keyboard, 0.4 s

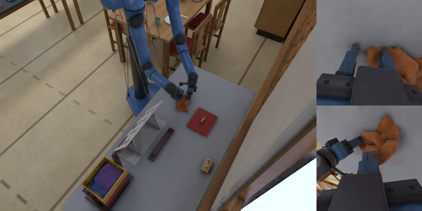R 173 1382 1051, 39 86 32, -57 50 -65, 2. L 263 1519 1176, -1 100 -3, -32 -3 -95, 47. Base. Camera 1531, 0 82 58, 100 0 0

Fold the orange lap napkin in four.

R> x2 L> a1 r1 s2 x9
